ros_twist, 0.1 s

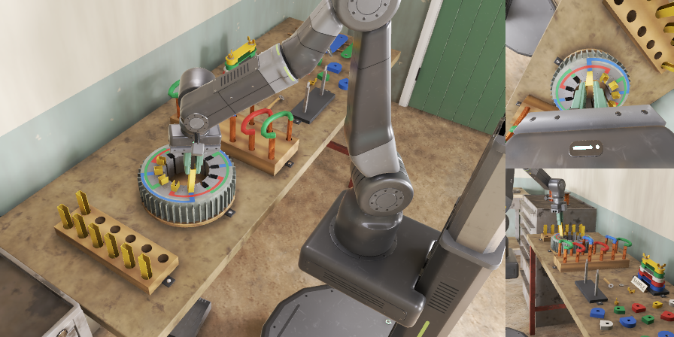R 454 166 162, 11 0 -99, 70 71 8, 13. Base. Camera -65 776 891, 37 -64 -67, -84 -54 5

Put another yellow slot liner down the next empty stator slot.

twist: {linear: {x: 0.031, y: -0.005, z: -0.047}, angular: {x: 0.05, y: 0.37, z: 0.00}}
gripper: {position: 0.010}
cmd_vel: {linear: {x: 0.000, y: 0.000}, angular: {z: 0.00}}
